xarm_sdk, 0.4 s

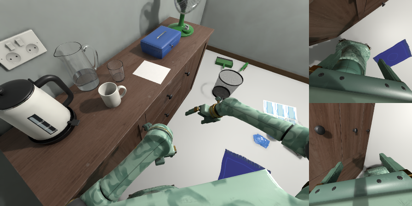R 462 -307 91, 29 43 -86, -33 -80 -51, 110. L 281 -49 165, 0 0 -100, 0 -100 0, 110. Camera 155 -14 741, 57 -11 -82, -19 -98 0
right.set_servo_cartesian([462.4, -307.0, 91.5, -149.3, -5.0, -25.2])
right.set_gripper_position(850)
left.set_servo_cartesian([280.7, -49.0, 165.0, -180.0, 0.0, 0.0])
left.set_gripper_position(850)

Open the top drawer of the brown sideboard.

right.set_servo_cartesian([527.5, -286.5, 106.5, -135.6, -3.3, -36.5])
left.set_servo_cartesian([280.6, -48.9, 164.8, -180.0, 0.0, 0.0])
